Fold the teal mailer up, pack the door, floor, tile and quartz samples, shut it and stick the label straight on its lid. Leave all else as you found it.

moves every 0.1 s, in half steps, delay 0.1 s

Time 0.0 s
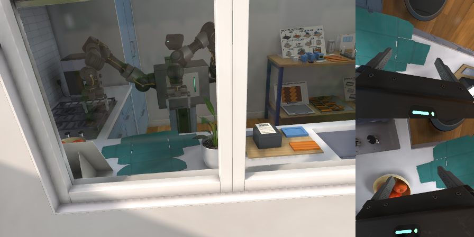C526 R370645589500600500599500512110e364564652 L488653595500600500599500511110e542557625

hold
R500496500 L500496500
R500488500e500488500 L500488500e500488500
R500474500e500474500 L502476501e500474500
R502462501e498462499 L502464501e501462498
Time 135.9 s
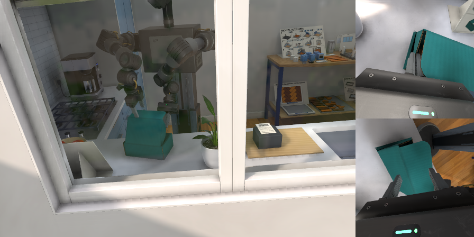C526 R437639562509596527530471591070e404551596 L469662556480574436403495524002e497564564

hold
R499514504
R497530508 L500502500503500499514
R497538509498498499500 L497502501503498499500
R497534509 L495502502
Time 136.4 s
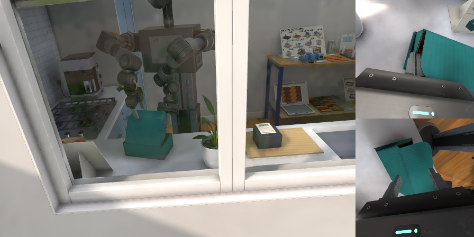C526 R437643563509596527530471591070e402554596 L469662556481574436403495524002e497564564

R497522508 L499500510505508493500
L508498520507518487500
L517496525510514489500
L524496523516506491500
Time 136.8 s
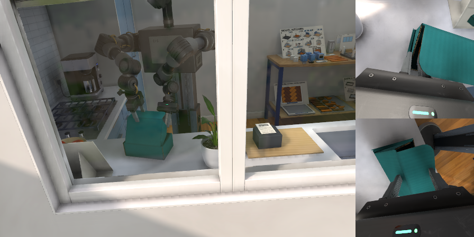C526 R436647564509596527530472591070e401555596 L469662559481577439405500530016e499563563

L539496509522502491500
R501502503497500501500 L554498491528500493484
R502510505488500504500 L549502470532500499500e673502455
R505516510478500509500 L533504454539502505500e686518465
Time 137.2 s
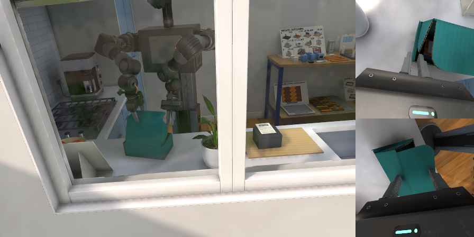C526 R436647565508596525530474592070e399555597 L478661560485587453405500531004e522560555

R505520510471500509500 L519506445540502508500e665522483
R503520510470500508500 L508506446539504509500e618514497
R500522511472500507500 L498510446538504507500
R500522511474500508500 L482514443535504502500
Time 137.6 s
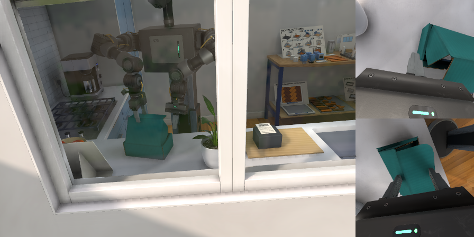C526 R437651566502600505531495595070e393555598 L481663549480596479406487531000e547564553

R499522508474500508500 L459524437533504497500
R501522504474500508500 L440536436532506492500
R498518499479500505500 L437542455524504493500
R497514497486500504500 L448544478512502496500
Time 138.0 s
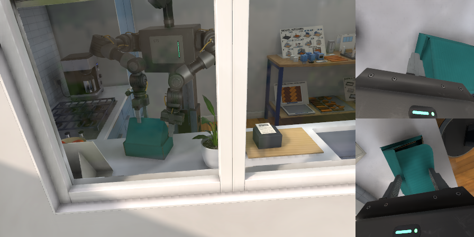C526 R438655568496599486531514594070e392557598 L472668537483598503406483531000e532570553

L470536494
R500504500497500503500 L489526500
R499510496494500504500 L500520500
R498520493488500504500 L502516501
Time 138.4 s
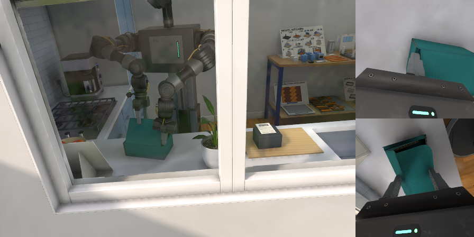C526 R437656567494598481531520593070e393558598 L467675535484599506406483531000e526575554

R498528489486500504500 L501514498
R495532483
R495530479
R493528478502500501500e505514498
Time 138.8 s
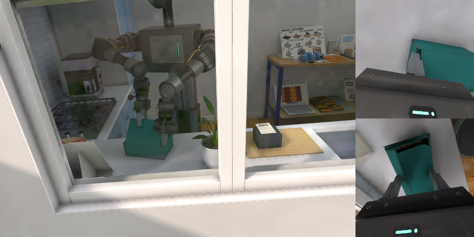C526 R437661566492596475530527592070e394562597 L467675535483598505406483531000e526575554

R494526481504500499500
R493522483
R497518490486500504500
R499516497471500509500
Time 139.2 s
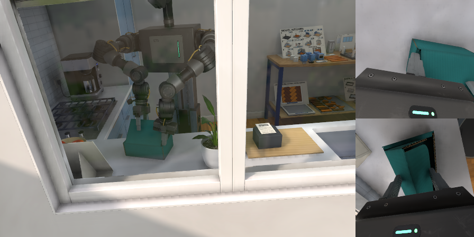C526 R436665563492597476530526592070e395564597 L467675535483598505407483531000e526575554

R501516503471500509500
R501518503483500505500
R501518503490500503500
R502518505496500501516
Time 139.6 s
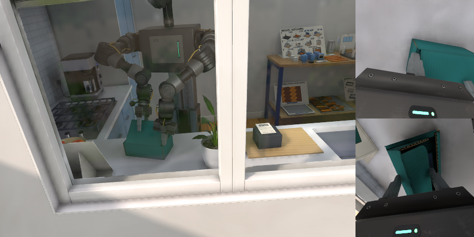C526 R436668564487590459528543586071e398568596 L467675535483598505407483531000e526575554

R504518512503500499500
R507514517507500498500
R505508517509500499500
R506510519510500497497
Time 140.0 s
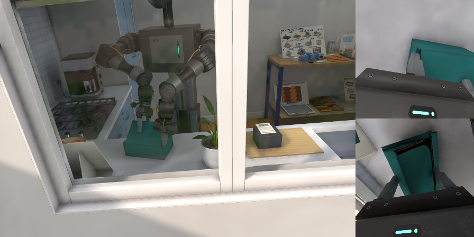C526 R437670566487591460529542586089e399569595 L467676535483598506407483531000e526575554

R505516517512498496500
R505522515515498495500
R504524514515498495500
hold
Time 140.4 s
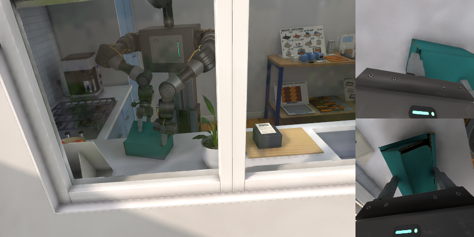C526 R438670567488592463529539587089e397569596 L467676535483598505407483531000e526575554

R502524511511500498506
hold
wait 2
R504534514518500496500e496516499 L501496498
R505542517524500493500e494518500 L505478498501498498540
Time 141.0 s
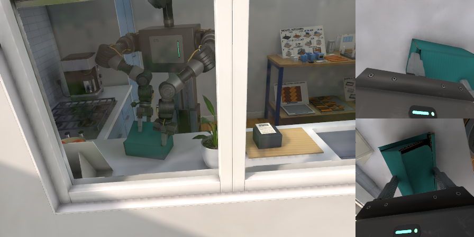C526 R438670567488592463529539587088e397569596 L467675535483598505407483531000e526575554

R505548517526500492500 L519450494
R503554516529500491500 L540432495500498500500
R503558516 L560434523503486503500
R503562516 L571446557505472504500e614456500
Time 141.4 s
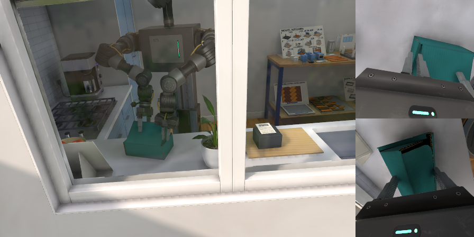C526 R438670568489593465530537588090e397569596 L474663538483598504405482527034e537566553

R503566516 L580460581507464505500e624468508
R497506490502500501500 L488512479501504498500
hold
R493508485503500499510
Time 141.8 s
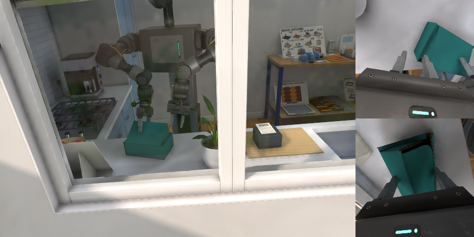C526 R439670568488592463529538588085e398569596 L479661541481598504404481522040e541565553

hold
hold
R506500508500500500491 L507496509499500502500
L503500503
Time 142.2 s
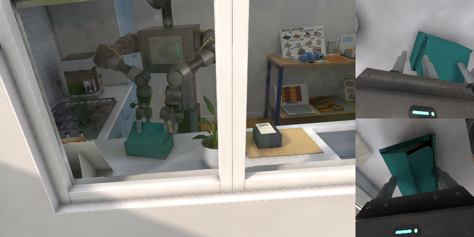C526 R437671566489593465530536588096e397569596 L477661540482598505404482523040e542564553

hold
hold
hold
hold
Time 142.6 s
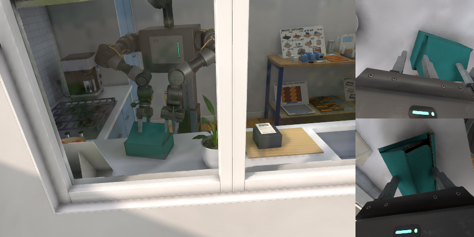C526 R438671566489593465530537588086e397569596 L477661539482598505404481523040e542565553

R501498504513500498505
R504496508523498495500
R505498510521498495500
R505504515510498495500 L504498501500498500500
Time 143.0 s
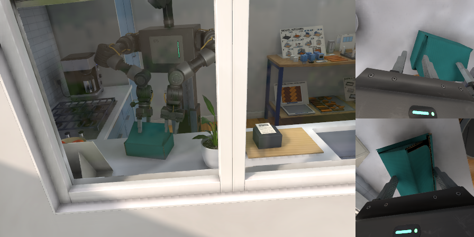C526 R438670567491596474529528592091e395568596 L477661540482598505404481523040e542565553

R506512519 L525472509499492502500
R507520524500500500500 L548442519499484504500
R508526520 L569416526501476504500
R506528513 L582406533502470507500e612442526
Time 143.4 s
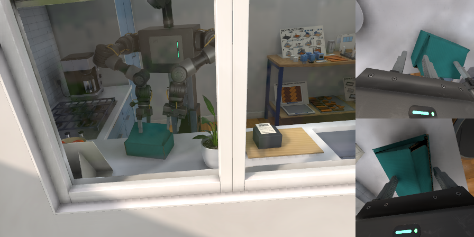C526 R439672570492596475529527592092e396570596 L483654542480598503403480515040e554559554

R504528508 L591404532502466507500
R502524505 L597412532502462507500
R501520503 L605420533501458509500
R502516501 L611432533499456508500
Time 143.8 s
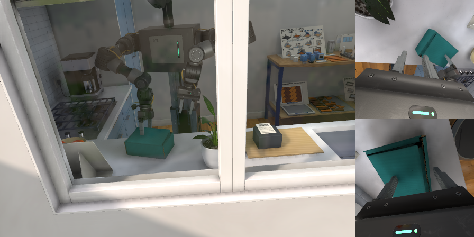C526 R439677571492596475529526592091e396574596 L502635548475597497404474490040e581549564

R502514501 L620446532499452508500
R500508500 L625464529501450509500
R492486497504500499500e494482500 L629484526501446509500e622530604
R482462498507500498500e480462503 L629502524500444506500e610540609
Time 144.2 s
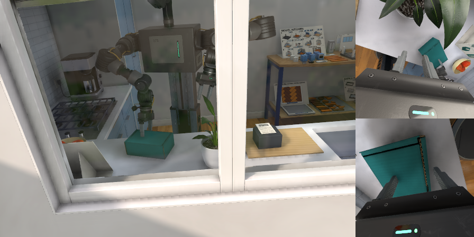C526 R439678571492597475529526592091e396574596 L527624554470595487415468459040e609552583

R468438495510500495500e458442511 L627520523498444506500
R455428497513500492500 L629536526498444506500
R443436495511498481500 L626550527499444504500
R434454496506496470500 L624560527497446501500
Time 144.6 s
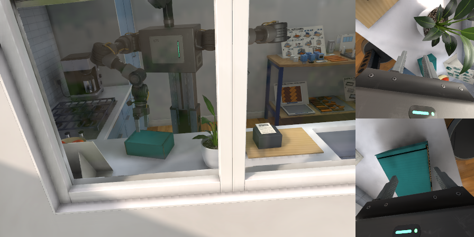C526 R432666570497598483530517594091e383563600 L554629559473593474439463430040e627566607

R425468495504498465500 L619566525496446501500
R420472498504498465500 L616570526496446501500e530556621
R420472498502498465500 L618572531496446499500e522540620
R425470497502496465500 L622574534495446496500
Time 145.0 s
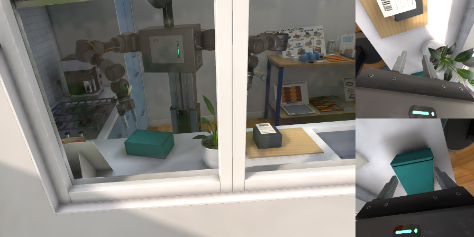C526 R417659570520597486531508595091e357562616 L578643564484592464471460413040e635579632

R434474496502498469500 L616574537495448496500
R448480497502498475500 L604574536495452496500
R471488498501498485500 L568570524497470497500e494534559
L531564509
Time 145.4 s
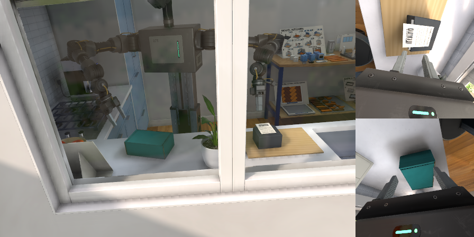C526 R404654569540591487530500595091e346564627 L600658571499591458501458409040e635585650

L509540499
L504518499
hold
hold
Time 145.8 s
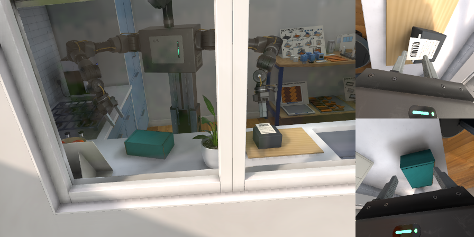C526 R404653569541591487530500595091e346564627 L603665571500591458502458409040e635587651

hold
L498498499500498500500
hold
R502502501
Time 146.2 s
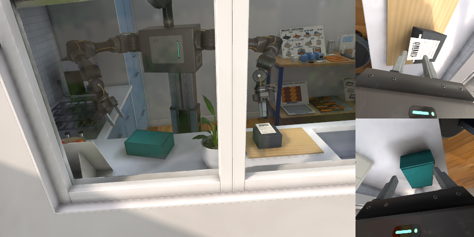C526 R404653569541591487530500595091e346564627 L602665571501591458503458409040e635587651

hold
L499500502
hold
hold
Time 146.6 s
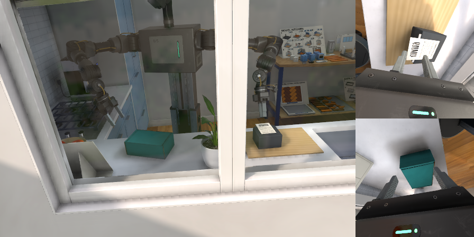C526 R404654569540591487530500595091e346564627 L602665571501591458503458409040e635587651

L499514496
L499530491
L500540487
L500540487498502499500
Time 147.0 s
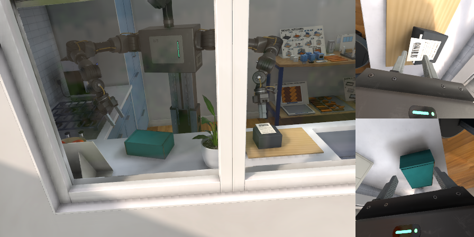C526 R404654569540591487530500595091e346564627 L602669570501591458503458409040e635588649

L500538487e495514483
L498534489e496516486
L498520489500500500500e498508482
L500504487e499502485
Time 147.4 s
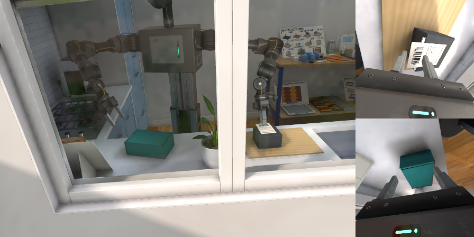C526 R404654569540591487530500595091e346564627 L602677567501590457502457410040e634590645

L500492487
L501486492
L499482496
L500480494
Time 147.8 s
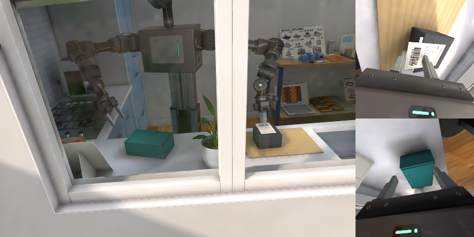C526 R404654569540591487530500595091e346564627 L602675566501591458502458409040e634589644

L501484492
L501486492500500500486
L501494498
L499500502498500499474
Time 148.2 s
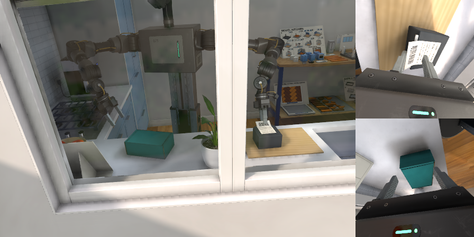C526 R404654569541591487530500595091e346564627 L602672565501591458502458409031e635588643

L501508504
L500508506500500500488
L499506510
L499512521
